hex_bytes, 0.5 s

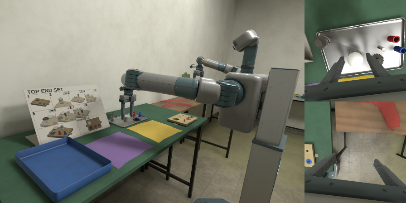R 455 216 1682, 0 100 0, 67 0 75, 128. L -153 409 1211, 0 100 0, 59 0 81, 74. Base. Camera 448, 2 23 97, 100 -8 0

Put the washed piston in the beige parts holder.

800800800800800800000800800800800800800B44800800800
